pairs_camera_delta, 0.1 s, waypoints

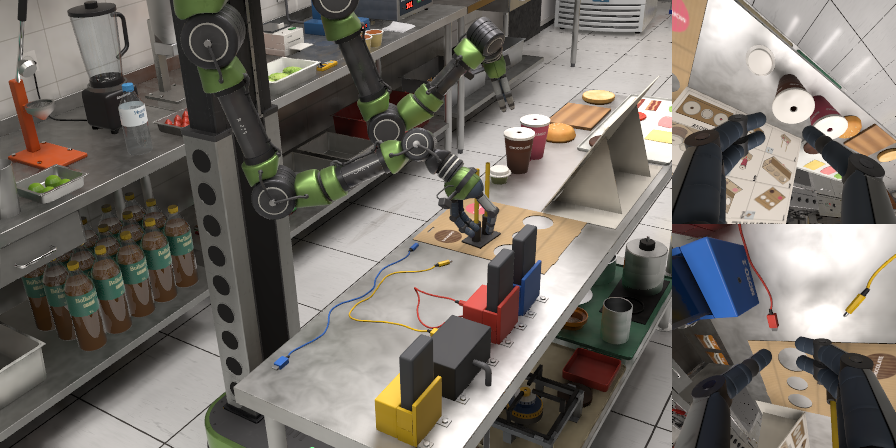R 324 9 1763, 40 83 39, -72 2 70, 26, tips 0 -22 145, 12 21 147, -12 21 147. L 468 -338 2163, 37 79 48, 6 -54 84, 40, tips 0 29 145, 12 -28 146, -12 -28 147. Base. Camera 965, -7 -88 -47

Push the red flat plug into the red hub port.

R: position x=+7 y=+7 z=-2 rotation rx=+0.7 ry=-4.0 rz=+6.4 grip=-1 thumb thumb_x=+0 thumb_y=+0 thumb_z=+0 index index_x=+0 index_y=+0 index_z=+0 middle middle_x=+0 middle_y=+0 middle_z=+0 | L: position x=+0 y=+0 z=+0 rotation rx=+0.0 ry=-0.3 rz=-0.1 grip=-1 thumb thumb_x=+0 thumb_y=+0 thumb_z=+0 index index_x=+0 index_y=+1 index_z=+0 middle middle_x=+0 middle_y=+0 middle_z=+0 | base forward=+0 left=+0 turn_left=+0.0
